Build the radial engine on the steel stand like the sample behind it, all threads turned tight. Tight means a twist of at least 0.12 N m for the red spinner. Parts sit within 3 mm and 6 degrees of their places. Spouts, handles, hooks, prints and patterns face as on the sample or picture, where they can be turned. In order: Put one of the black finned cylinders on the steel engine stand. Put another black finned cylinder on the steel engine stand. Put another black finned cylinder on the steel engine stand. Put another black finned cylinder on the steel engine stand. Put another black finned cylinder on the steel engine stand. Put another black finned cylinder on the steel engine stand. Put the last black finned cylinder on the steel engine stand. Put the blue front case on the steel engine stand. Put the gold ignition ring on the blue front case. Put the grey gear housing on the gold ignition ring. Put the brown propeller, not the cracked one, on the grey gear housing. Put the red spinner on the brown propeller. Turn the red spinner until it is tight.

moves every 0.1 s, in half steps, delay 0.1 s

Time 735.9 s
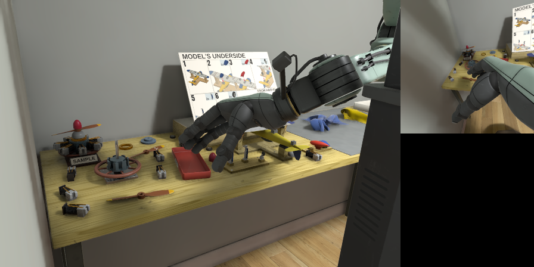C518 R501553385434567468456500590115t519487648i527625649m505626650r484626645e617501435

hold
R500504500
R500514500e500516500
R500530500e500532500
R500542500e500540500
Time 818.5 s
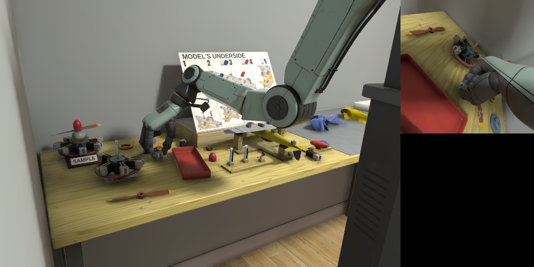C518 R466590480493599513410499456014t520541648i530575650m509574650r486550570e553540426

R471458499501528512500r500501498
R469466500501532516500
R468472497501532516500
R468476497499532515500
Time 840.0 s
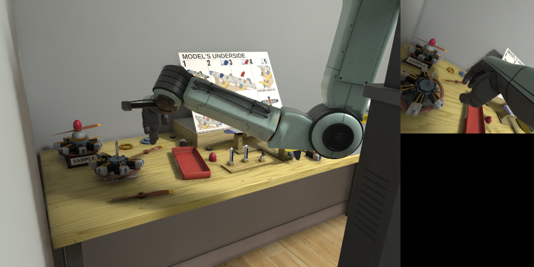C518 R465569457488593534474464590027t520533649i531579650m508579649r486548579e567546400

R502518501e502518501
R502534501e503536499
R500544500e503544499
R500548500e503542499
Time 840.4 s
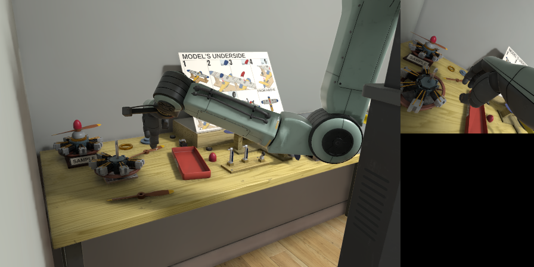C518 R466574457488593534474464590027t520533649i531579650m508579649r486548579e568550400

R500548500e503540499
R500536500e500540500
R500520500e497536501
hold
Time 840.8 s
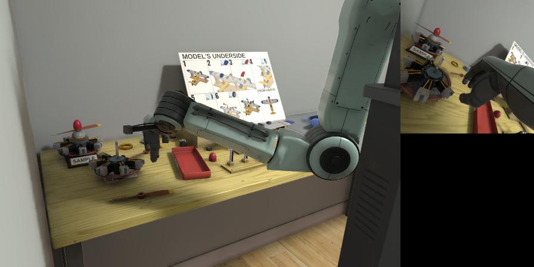C518 R465584457488593534474464590027t520533649i531579650m508579649r486548579e568559400

hold
hold
hold
hold
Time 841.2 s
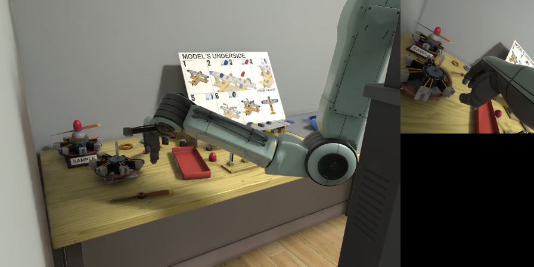C518 R465584457488593534474464590027t520533649i531579650m508579649r486548579e567561400

R505490503t500497500i500504500m500504501
R511478510t500493500i500507500m500507501
R523464525497498501500t500490500i500510500m500510500
R538456544495498502500t500489500i500510500m500510500
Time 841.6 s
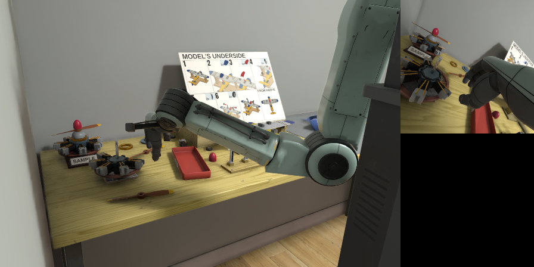C518 R467581459488593534474464590037t520528649i531584650m508584650r486548579e568561400

R553456560494496504500t500489500i500511500m500511500
R563460572496496504500t500492500m500508500
R572466574497496505500
R576472572
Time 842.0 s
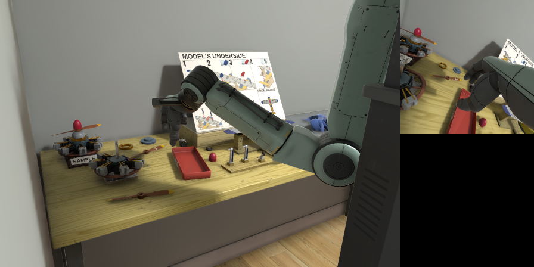C518 R479571473484594529472468590061t519516649i531596650m508597650r486548579e573562400

R580476569502498501500
R581480565
R587484559503498499500
R591486555504498496500
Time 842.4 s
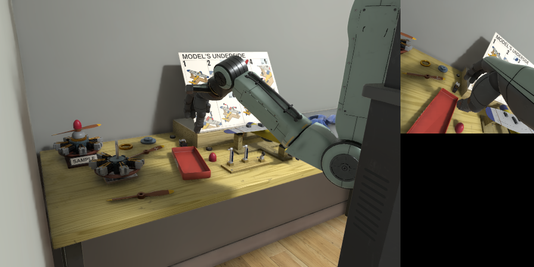C518 R497567488482594528470467590062t519515649i531597650m508597650r486548579e579562397

R595490547504500493500
R597494542502500492500
R598496536502500492500
R600498528503500490500
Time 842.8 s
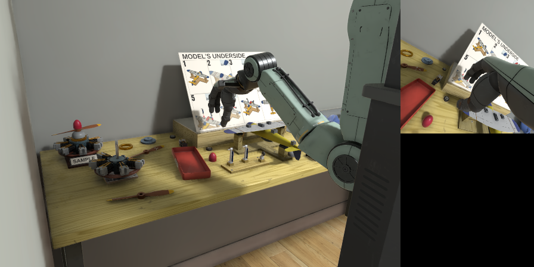C518 R516564497486594529468467589062t519515649i531597650m508597650r486548579e581562393

R602500520503500490500
R601504513501500489500
R600506505500500491500
R600508501498500490500
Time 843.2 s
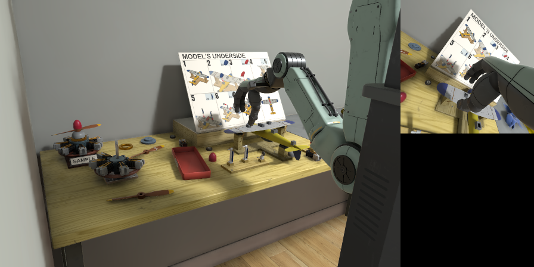C518 R541565502492595530464469588062t519515649i531597650m508597650r486548579e581561387

R602512493496500487500
R601514486493500487500
R601518481491500487500
R599520476488500487500
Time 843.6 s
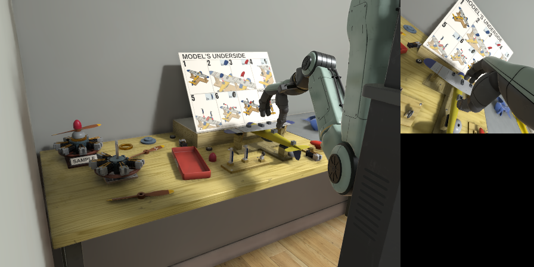C518 R565567499499596527462475589062t519515649i531597650m508597650r486548579e577561384

R598526471486500488500
R594532469484500487500
R587540470485498490500
R575546471487498491500
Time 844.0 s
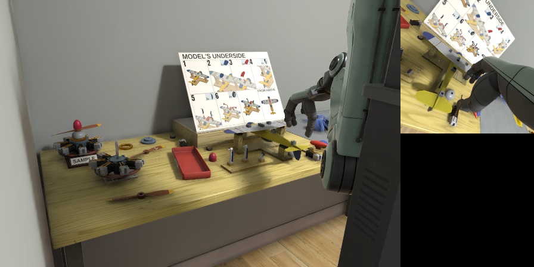C518 R586573492507598518459486590062t519515649i531597650m508597650r486548579e573561385

R553552479490500493500
R527554491
R510546498
R502532501
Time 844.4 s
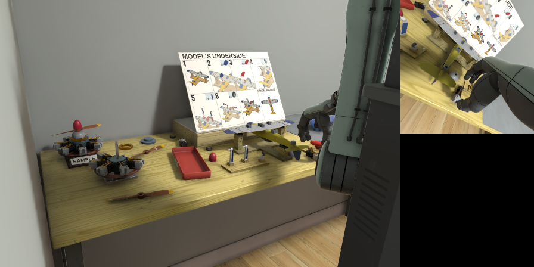C518 R596585489509599513458492591062t519515649i531597650m508597650r486548579e571561385

R500518500
R498506499498500499500
R500500500
hold
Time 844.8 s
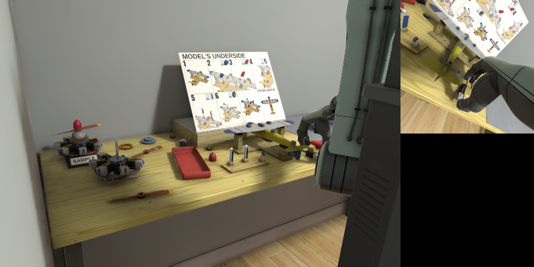C518 R596588489510599512458493591062t519515649i531597650m508597650r486548579e570561384

hold
hold
R500504500
R502508501
R502510501
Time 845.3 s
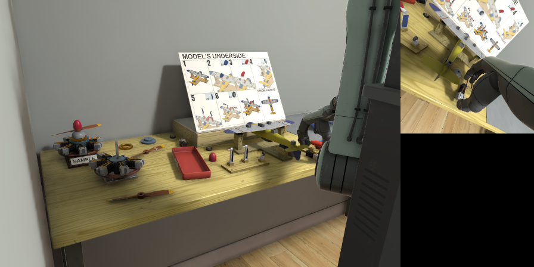C518 R596588489510599512458493591062t519515649i531597650m508597650r486548579e570561384

R502510501
R502512501
R501512503
R501510503500502500500
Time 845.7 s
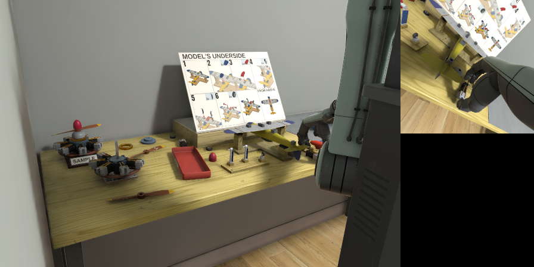C518 R597591489510599512458493591062t519515649i531597650m508597650r486548579e570561384

R502510501
R502512501
R502510501
R502506501
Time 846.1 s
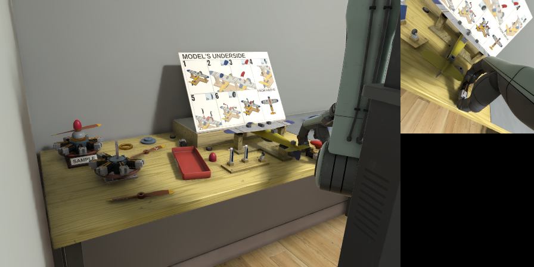C518 R597594489510599512459493591062t519515649i531597650m508597650r486548579e570560384

hold
hold
Rt500504500i500499500m500499500
Rt500507500i500495500m500495500
Rt500507500
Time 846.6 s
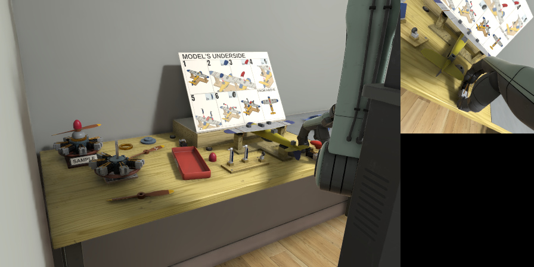C518 R597594489510599512459493591060t520517649i531596650m508597650r486548579e570560384

Rt500505500i500495500m500495500
Rt500501500i500499500m500499500
Rt500507499i499496499m500497499r500500498
Rt501514498i499494499m500495499r500500496
Rt501516497i499493499m500493498
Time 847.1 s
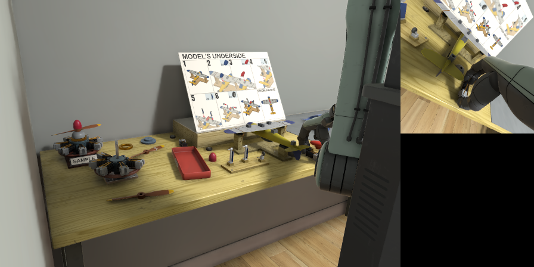C518 R597594489510599512459493591053t519521649i531592650m508593650r486548578e570560384

Rt501516497i500491499m500492498r500500496
Rr500500497
Ri499491499r500501497
Rr500501497
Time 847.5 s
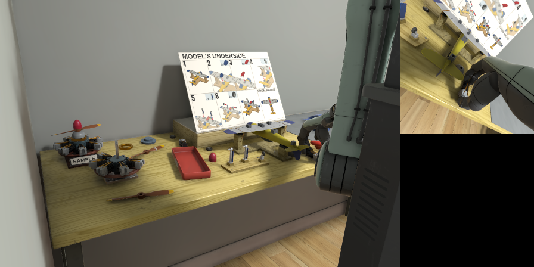C518 R597594489510599512459493591051t520522649i531592650m508593650r486548573e570560384

hold
R498494499r500501497
R498486499
R497470496
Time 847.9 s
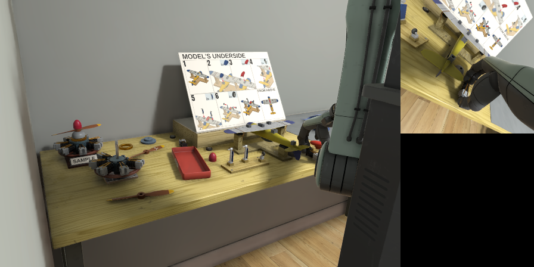C518 R597593489510599512459493591051t520522649i531592650m508592650r486550570e570560384

R496456494r500501498
R493438492
R491424491
R487428496
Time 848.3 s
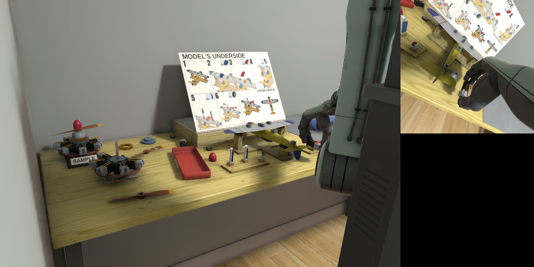C518 R596582488510599512459493591051t520522649i531592650m508592650r486551568e570561385

R481440502502500501500
R462452514507498504500
R437458527512494504500
R420466534517490506500
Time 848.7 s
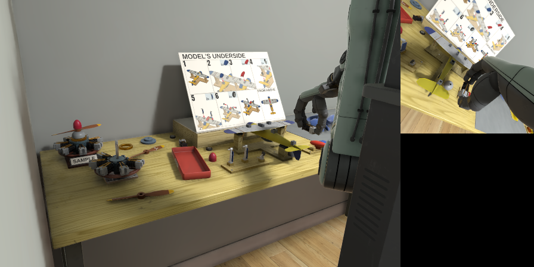C518 R589569490509598516458489590051t520522649i531592650m508592650r486551567e573561388

R414474538520486510500
R411482534518482509500
R411486531518478509500
R413488526516472508500
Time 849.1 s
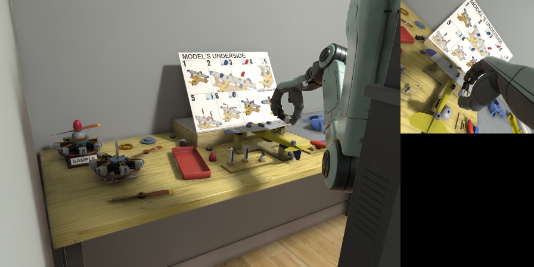C518 R570563498502596529449476583051t520522649i531592650m508592650r486551567e575561388

R415492522514468507500
R416496516512466504500
R416498512509466500500
R415500509505466498500
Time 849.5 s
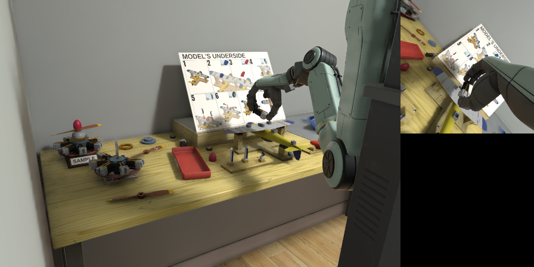C518 R553562502492593536434468568051t520522649i531592650m508592650r486551567e577562390

R415502504504466497500
R418504499504464497500
R420504495504464497500
R424506491504464496500
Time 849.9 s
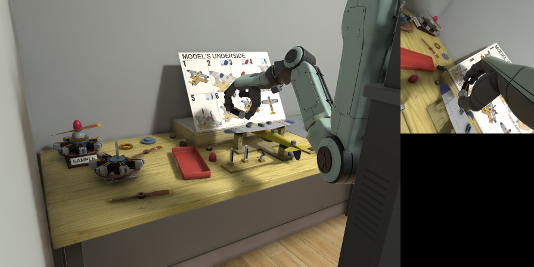C518 R531562503485592536416468545051t520522649i531592650m508592650r486551567e577562399

R426508487504464496500
R428510487504464496500
R430510483503464495500
R434512480504464493500
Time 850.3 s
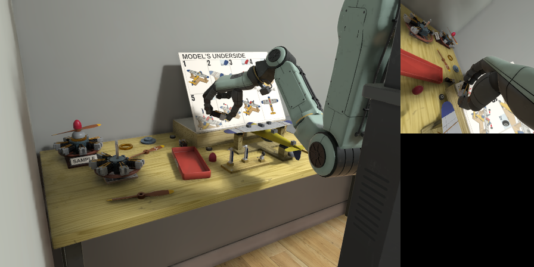C518 R515564500479592535406471520051t520522649i531592650m508592650r486551567e576562406

R437514478504464493500
R440514477502464492500
R441514475498464490500
R445514475496466489500
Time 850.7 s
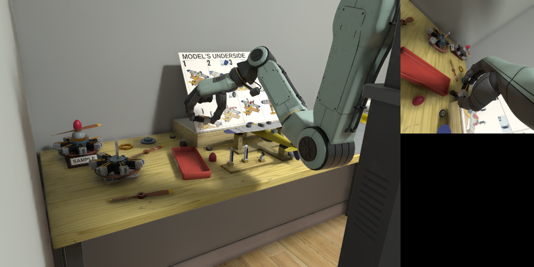C518 R502566496477592531403477496051t520522649i531592650m508592650r486551567e572561414

R450516475496466489500
R451516473496464489500
R454516472496466489500
R457518474496466491500
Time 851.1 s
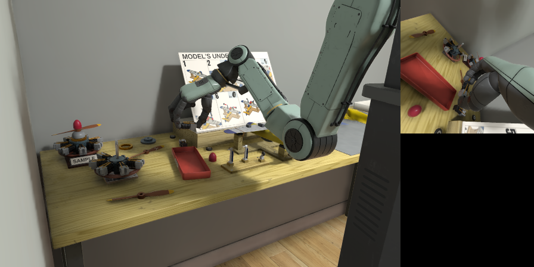C518 R489570489478595522407486467051t520522649i531592650m508592650r486551567e565558422

R460518473494466490500
R462518474494466490500
R463520475496464491500
R465522476496464494500
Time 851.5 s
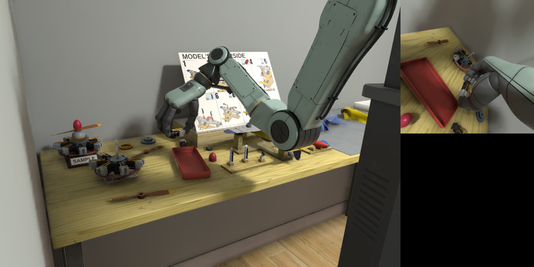C518 R481574483481597514416491447051t520522649i531592650m508592650r486551567e558555429

R469522478496464494500
R473522478496466494500
R475522479496466496500
R476524481497464496500
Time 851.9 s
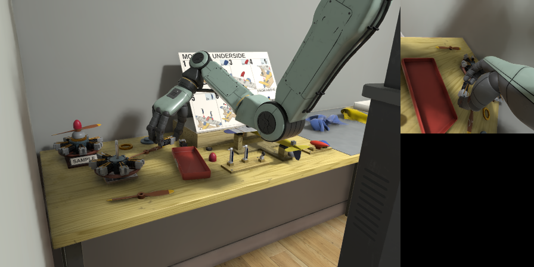C518 R474580477484598506435494424051t520522649i531592650m508592650r486551567e550551435

R478526482497464496500
R478532482498466499500
R479538485500470500500
R486538488500480500500
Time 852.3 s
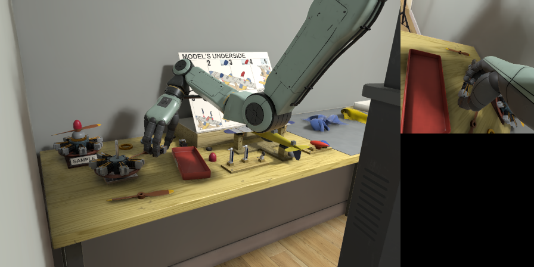C518 R468587473485599500458493409051t520522649i531592650m508592650r486551567e542547439

R490536493500490500500
R495526497500496500500
R498514499
hold
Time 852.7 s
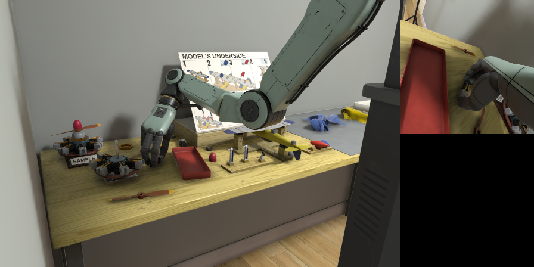C518 R466594471485599498465493406051t520522649i531592650m508592650r486551567e539545440

hold
R502500501
hold
hold
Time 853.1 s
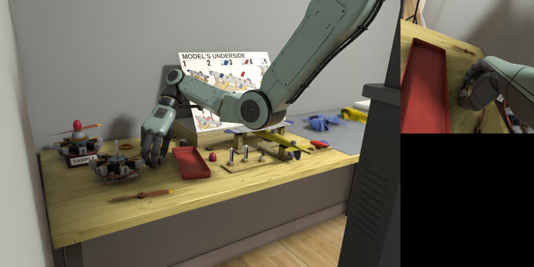C518 R467594471485599499465493406051t520522649i531592650m508592650r486551567e539545440

Rt501513498i499493499m500494499r500501500
Rt500506500i500497500m500497500
Rt500499500i500501500m500501500r500499500
Rr500499500
Ri500501500
Rt500499500i500501500m500501500
Rt500498500i500502500m500502500
Rt500498500i500502500m500503500
Rt500498500m500501500r500500501
Rr500498506
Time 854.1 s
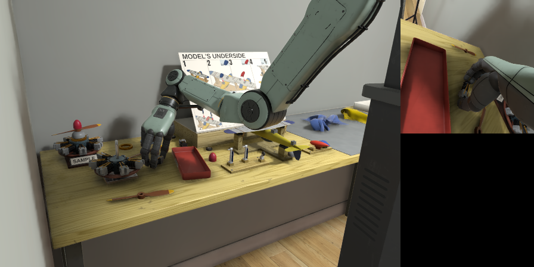C518 R467594471485599499465493407058t519519649i531595650m508596650r486551567e539545440

Rm500499500r500497508
R500492500r500498508
R500482500500502500500r500500506
R500480500501510503500
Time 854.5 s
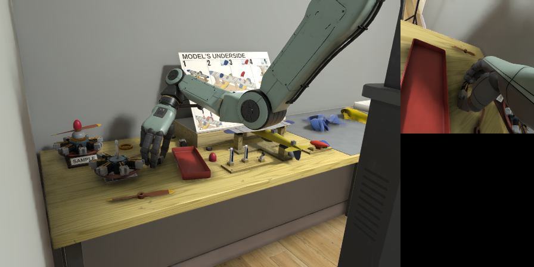C518 R467593471485599499465493407059t519517649i531596650m508596650r486548576e539545440

R501484498502518505500
R503488499504526506500r500500501
R503490499505532507500
R503490499504534511500
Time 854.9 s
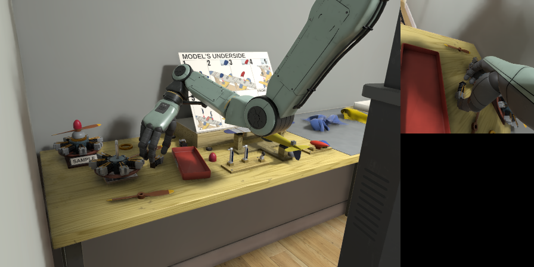C518 R467589472481598504451494413059t519517649i531596650m508596650r486548579e543548437

R503492499503534513500
R503494499502534510500
R503494499500536509500
R503496499497536510500
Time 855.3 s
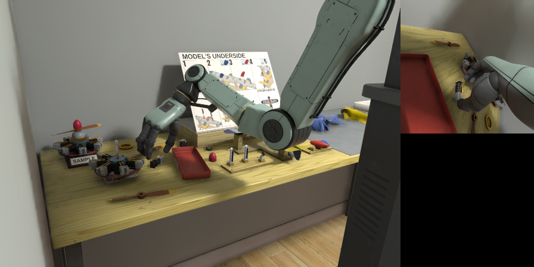C518 R467587472476596511430491429059t519517649i531596650m508596650r486548579e552554428

R503496499496534509500
R502496501494534508500
R499496502493534505500
R500496500491534504500
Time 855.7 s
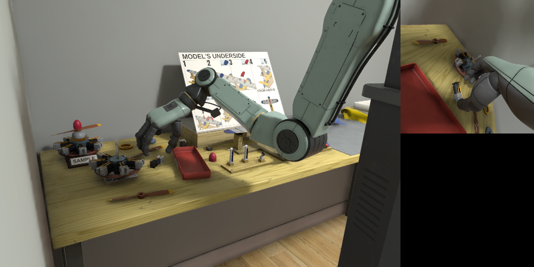C518 R467587472474595514416484448059t519517649i531596650m508596650r486548579e559558421

R502498501491534504500
R502498501491534504500
R500498500491534504500
R499498502490534502500
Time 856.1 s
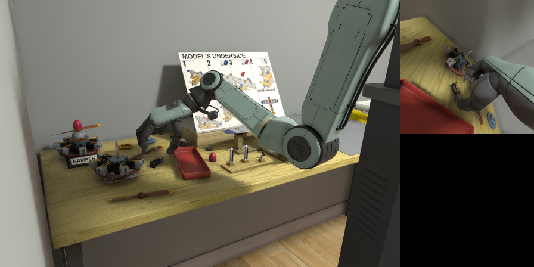C518 R467586472474596514406479474059t519517649i531596650m508596650r486548579e563560415

R499498502487534498500
R499500502487534496500
R499498502487532494500
R499498502488532492500
